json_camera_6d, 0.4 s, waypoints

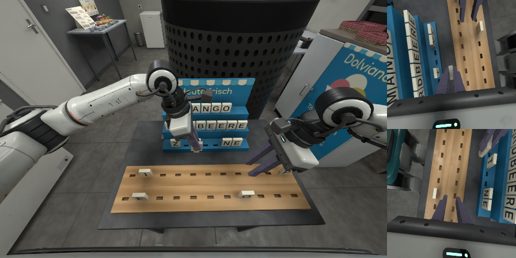R 188 125 419, -31 64 70, -1 -74 67, 28. L 13 57 459, 31 64 70, 1 73 -68, 11. Base. Head 0 48. Camera 1353, 0 -67 -74
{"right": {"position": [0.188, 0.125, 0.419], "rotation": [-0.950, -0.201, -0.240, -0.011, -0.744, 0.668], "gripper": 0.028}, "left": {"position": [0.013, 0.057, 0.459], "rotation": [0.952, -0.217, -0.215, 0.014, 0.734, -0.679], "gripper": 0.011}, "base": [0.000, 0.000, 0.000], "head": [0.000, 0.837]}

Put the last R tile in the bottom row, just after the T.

{"right": {"position": [0.189, 0.128, 0.418], "rotation": [-0.949, -0.202, -0.240, -0.013, -0.740, 0.673], "gripper": 0.028}, "left": {"position": [0.055, 0.026, 0.516], "rotation": [0.950, -0.222, -0.221, 0.017, 0.741, -0.671], "gripper": 0.000}, "base": [0.000, 0.000, 0.000], "head": [-0.001, 0.837]}
